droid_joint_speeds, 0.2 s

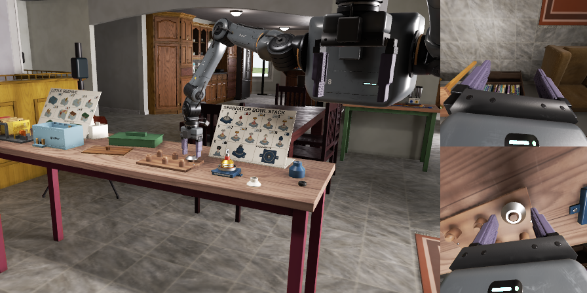R joints 45 116 -119 93 -19 16 72, -13 -707 51, 0 1 -100, 0 100 1, 70. L joints 125 0 -138 50 -81 56 128, 623 150 436, 0 0 -100, 0 100 0, 94. Torso joints 665. Base. Camera 1245 322 487, -80 -55 -24, -57 82 2

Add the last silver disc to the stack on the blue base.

[0.08, -0.17, -0.20, -0.13, 0.15, -0.01, 0.06, 0.29, 0.00, 0.00, 0.00, 0.00, 0.00, 0.00, 0.00, 0.00, 0.000, 0.000, 0.000, 0.00]
